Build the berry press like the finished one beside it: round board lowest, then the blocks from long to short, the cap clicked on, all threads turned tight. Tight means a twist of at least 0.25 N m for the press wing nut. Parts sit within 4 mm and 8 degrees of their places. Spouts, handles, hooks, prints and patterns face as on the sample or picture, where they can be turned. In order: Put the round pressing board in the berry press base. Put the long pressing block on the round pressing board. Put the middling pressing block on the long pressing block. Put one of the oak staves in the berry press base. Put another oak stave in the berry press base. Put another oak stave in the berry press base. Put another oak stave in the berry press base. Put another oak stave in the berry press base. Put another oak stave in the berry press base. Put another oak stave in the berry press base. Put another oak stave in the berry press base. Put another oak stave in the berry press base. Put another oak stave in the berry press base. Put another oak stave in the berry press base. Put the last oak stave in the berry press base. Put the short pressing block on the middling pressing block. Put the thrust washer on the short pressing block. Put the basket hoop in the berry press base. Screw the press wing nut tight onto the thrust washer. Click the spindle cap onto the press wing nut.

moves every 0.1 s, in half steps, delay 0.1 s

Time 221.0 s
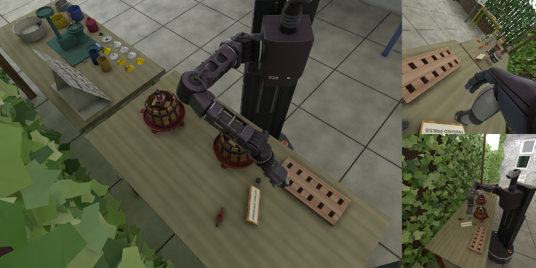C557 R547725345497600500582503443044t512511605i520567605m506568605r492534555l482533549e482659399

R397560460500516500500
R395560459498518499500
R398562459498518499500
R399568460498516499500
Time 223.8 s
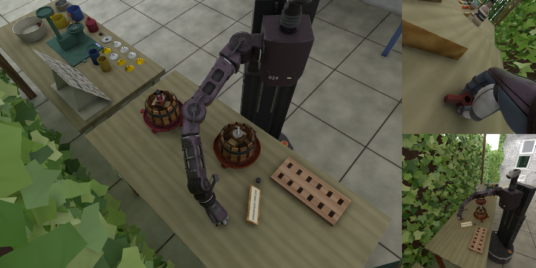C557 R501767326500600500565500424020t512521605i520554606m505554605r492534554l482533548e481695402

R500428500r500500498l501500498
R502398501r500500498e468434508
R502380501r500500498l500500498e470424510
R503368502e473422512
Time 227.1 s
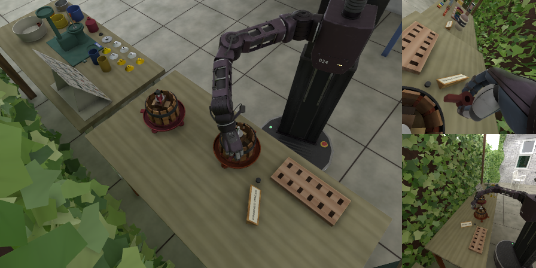C557 R518722373500600500536500407020t513521605i521554606m505554605r492535547l482535543e518669459

hold
hold
R511474509500494500500
R523446520500486500500
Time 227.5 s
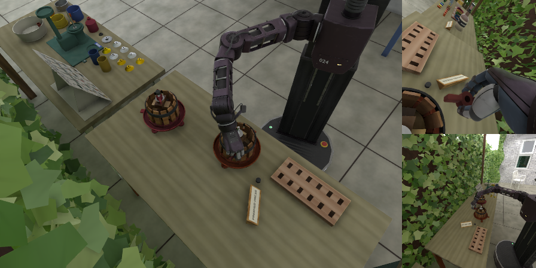C557 R518722373500600500536500407020t513521605i521554606m505554605r492535547l482535543e518668459

R533426549500464500500
R537428579500444500500
R524444600500432500500
R508464605500430500500e487494553
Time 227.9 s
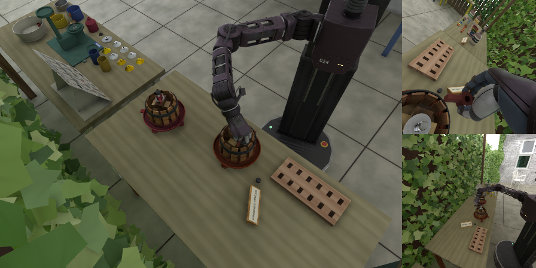C557 R524709384500600500561500421020t513521605i521554606m505554605r492535547l482535543e515665465

R494496579501450498500
R490520545501472498500
R494526518501488498500i497487496m500493497r499501500
R498516506
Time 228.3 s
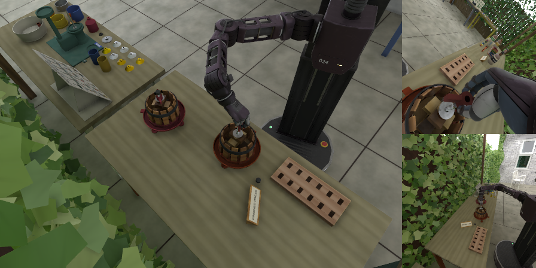C557 R523709398500600500582500442020t513521605i521554606m505553605r492535547l482535543e513665474

hold
hold
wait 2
R503500500502500501500
R503502500504500498500
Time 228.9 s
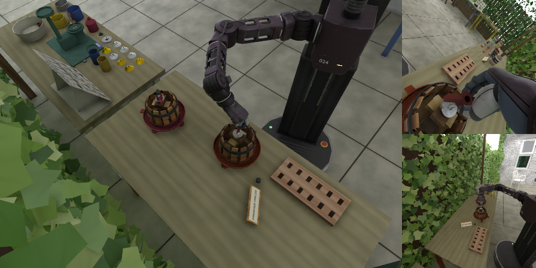C557 R522710398500600500582500443020t513521605i521554606m506553605r491536547l482535543e513666474

R502506497505500496500
R502508497
R503506500503500500500
R503506502
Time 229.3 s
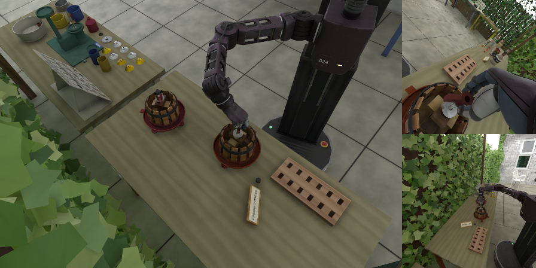C557 R522712398502600502582500443020t513521605i521554606m506553605r491536547l482535543e514667472

R503506502
R504508501
R503508500
R502510501
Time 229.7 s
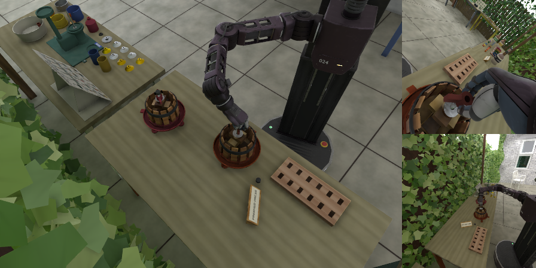C557 R522713398502600503582500443020t513521605i521554606m506553605r491536547l482535543e514668472

R502508501
hold
hold
hold
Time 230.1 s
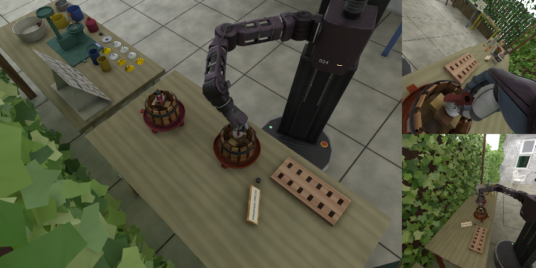C557 R522715398502600503582500443020t513521605i521554606m506553605r491536547l482535543e514668472

R504516501
R504534501
R502536501
R502524501500504500500
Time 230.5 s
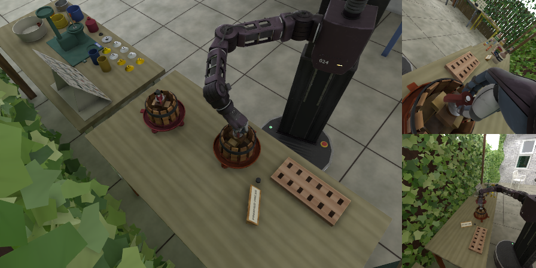C557 R522720398502600503582500443020t513521605i521554606m506553605r491536547l482535543e513670472

R503512500499518502500
R502504501499536502500
R500500503500562500500e494484551
R500500503500584500500
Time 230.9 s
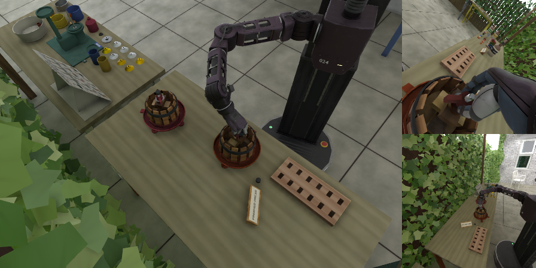C557 R522722398502600503571500430020t512521605i521554606m506554605r491536547l482535543e513671475

R502500501500594500500
R502500501500594500500
R502502501500590500500
R503502502500592500500
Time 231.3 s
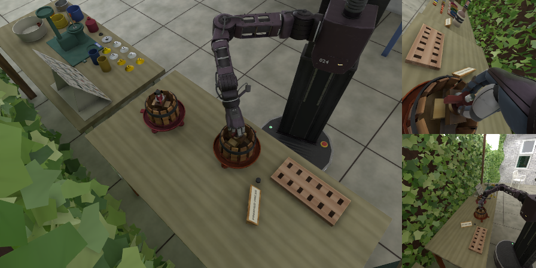C557 R522722398503600501516501401020t512521604i521554606m506554605r491536547l482535543e512667485

R503500502500594500500
R502502501500602500500
R502500501500604500500
R503500500499594502500
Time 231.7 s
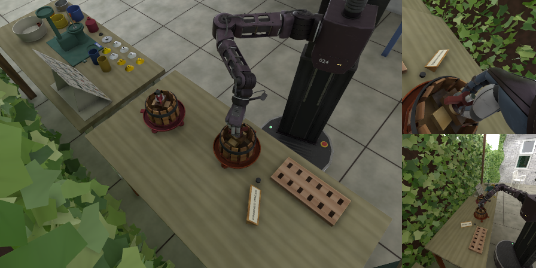C557 R522722398503600499450500413020t511521604i521554606m506554605r491536547l482535543e512666484

R503500500499576502500e508492443
R503500500502542501500
Rt507520494
R503500500503504500500
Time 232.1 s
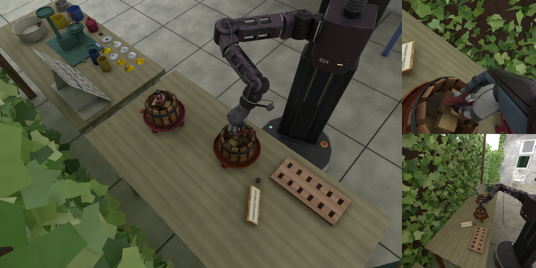C557 R522722398502600497419499442020t510521604i521553606m506554605r491536547l482535543e513665475

R503500500500502500500
hold
hold
Rt506518495i497489496m499493498
